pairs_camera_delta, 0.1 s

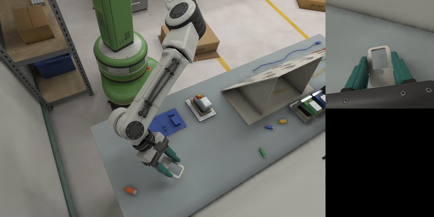R 29 189 637, 61 68 41, -48 73 -49, 45. Camera 1499, 7 -52 -85

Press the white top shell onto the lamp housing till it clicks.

position x=+21 y=-40 z=+5 rotation rx=+0.3 ry=+2.2 rz=+4.2 grip=-10
